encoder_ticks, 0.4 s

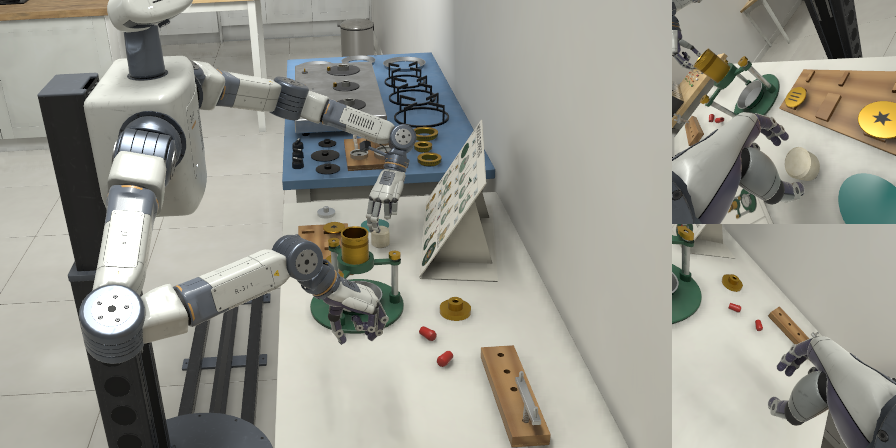R joints -14 65 2 126 50 -59 20, 436 -344 174, 0 -1 -100, 97 24 0, 38, tips 15 20 124, 23 73 126, 6 73 125, -10 40 66, -22 40 59. L joints 62 42 -81 56 114 -84 -114, 537 301 71, 0 0 -100, 50 87 0, 63, tips 15 -8 125, 24 -86 125, 6 -86 126, -10 -40 66, -21 -39 59. Torso joints 738. Base. Camera 390 -1559 1047, 1 89 -47, 100 -4 -4
1889,2786,2073,3479,2622,1377,2277,38,15,20,124,23,73,126,6,73,125,-10,40,66,-22,40,59,2754,2525,1131,2680,3345,1095,746,63,15,-8,125,24,-86,125,6,-86,126,-10,-40,66,-21,-39,59,738,0,0,2048

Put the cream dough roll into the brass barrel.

1889,2786,2074,3479,2622,1377,2277,38,15,20,124,23,73,126,6,73,125,-10,40,66,-21,39,59,2740,2516,1130,2665,3336,1105,736,63,15,-8,125,24,-86,125,6,-86,126,-11,-40,66,-21,-39,59,738,0,0,2048
